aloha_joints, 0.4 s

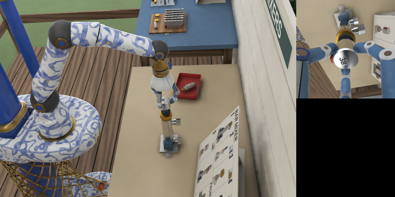R joints -4 23 14 95 -7 63 55, 514 118 270, 1 0 -100, 81 -58 1, 37, tips 0 -26 145, 23 14 145, -23 13 145. Torso joints 538. Base. Camera 800 -828 1227, -26 68 -68, 96 25 -11
[-0.063, 0.399, 0.252, 1.651, -0.118, 1.096, 0.968, 0.26, 0.000, -0.026, 0.145, 0.023, 0.014, 0.145, -0.023, 0.013, 0.145, 0.538, 0.000, 0.000, 0.000]

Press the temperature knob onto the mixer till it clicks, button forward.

[-0.064, 0.403, 0.252, 1.672, -0.117, 1.064, 0.970, 0.15, 0.000, 0.000, 0.132, -0.009, -0.005, 0.125, 0.009, -0.005, 0.125, 0.538, 0.000, 0.000, 0.000]
